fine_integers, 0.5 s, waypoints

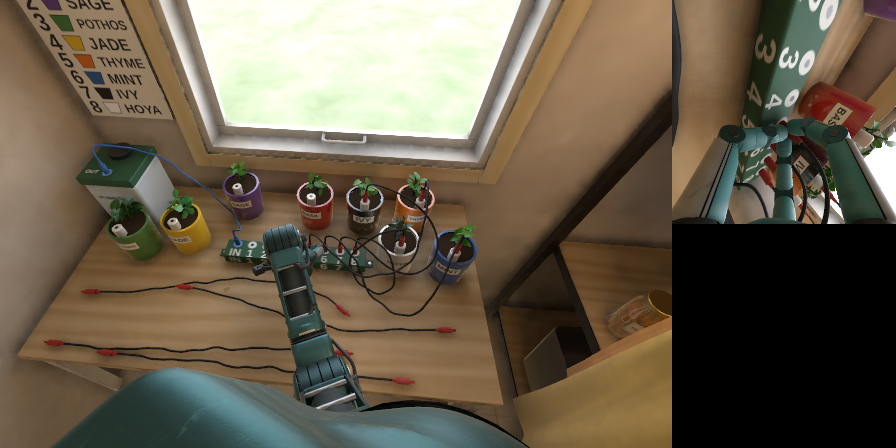R 398 422 49, 67 33 -66, 62 23 75, 4, tips 0 -4 145, 11 6 151, -12 7 151. Base. Head 41 52. Camera 86 49 763, 47 41 -78, 66 -75 0
39805,42157,4932,14167,21081,9954,365,0,-446,14512,1079,623,15082,-1166,673,15061,0,0,0,7215,9004

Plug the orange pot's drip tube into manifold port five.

38866,41645,5615,14125,21176,9837,1344,0,-884,14508,1492,859,15073,-1629,910,15055,-11,0,-6,7209,9003
